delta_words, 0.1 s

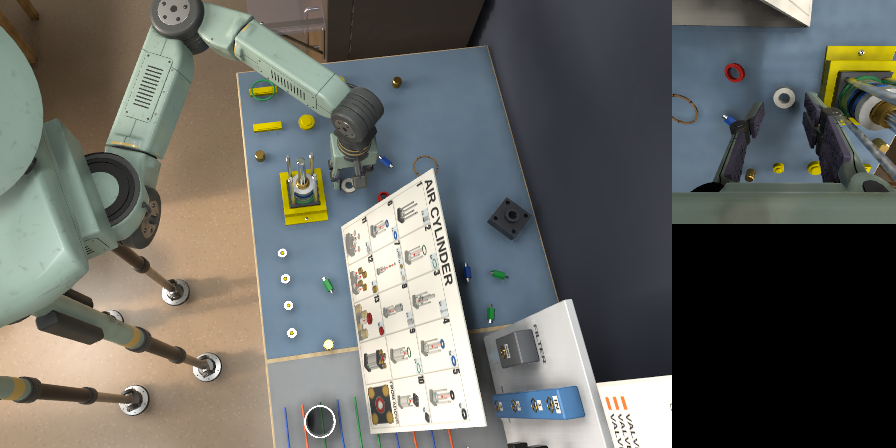R 55 1053 473, 0 100 0, -99 0 -14, 50. Base. Camera 1938, 2 95 33, 100 -2 0

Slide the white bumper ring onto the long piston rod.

R down 10 B500500500
